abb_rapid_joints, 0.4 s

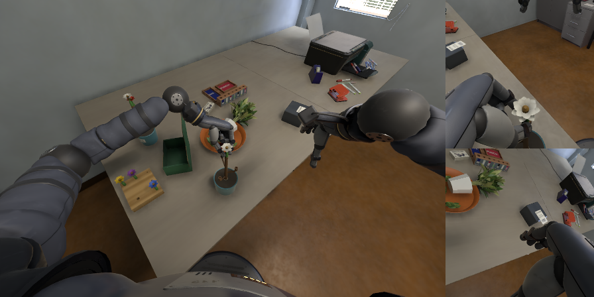R joints 68 55 -55 137 57 -100 69, 440 -192 329, 0 0 -100, 100 0 0, 96, tips 15 -12 123, 21 106 124, 4 106 125, -13 107 122, -28 104 102. L joints 57 38 -59 100 99 -68 1, 456 35 243, -47 -28 -84, -51 86 0, 1, tips 16 -35 124, 17 -55 125, 7 -45 63, -10 -43 56, -22 -41 51. Torso joints 728. Base. Camera 125 9 683, 61 7 -79, 12 -99 0
T_ROB_R: MoveAbsJ [68.2,55.5,-54.9,137.4,57.2,-99.7,69.0], vmax, fine, tool0;
T_ROB_R: g_MoveTo 96.0;
T_ROB_R: Set_thumb [14.9,-12.0,123.1];
T_ROB_R: Set_index [21.1,105.6,124.2];
T_ROB_R: Set_middle [3.9,106.3,125.3];
T_ROB_R: Set_ring [-12.5,106.7,121.6];
T_ROB_R: Set_little [-28.1,104.4,102.2];
T_ROB_L: MoveAbsJ [56.7,37.8,-58.6,99.5,99.3,-67.7,0.6], vmax, fine, tool0;
T_ROB_L: g_MoveTo 0.5;
T_ROB_L: Set_thumb [15.7,-34.6,123.9];
T_ROB_L: Set_index [17.4,-55.2,125.4];
T_ROB_L: Set_middle [6.8,-45.1,63.2];
T_ROB_L: Set_ring [-10.5,-43.0,55.9];
T_ROB_L: Set_little [-21.9,-41.3,51.0];
Set_torso [728.4];
Set_base [0.0,0.0,0.0];

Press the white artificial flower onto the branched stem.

T_ROB_R: MoveAbsJ [68.2,55.5,-54.9,137.2,57.3,-99.6,68.9], vmax, fine, tool0;
T_ROB_L: MoveAbsJ [56.1,37.7,-58.8,99.2,99.0,-67.4,0.0], vmax, fine, tool0;
T_ROB_L: g_MoveTo 0.0;
T_ROB_L: Set_thumb [19.8,-65.5,109.9];
T_ROB_L: Set_index [22.2,-25.4,110.2];
T_ROB_L: Set_middle [6.7,-45.2,63.1];
T_ROB_L: Set_ring [-10.7,-43.2,55.6];
T_ROB_L: Set_little [-21.4,-41.3,51.0];
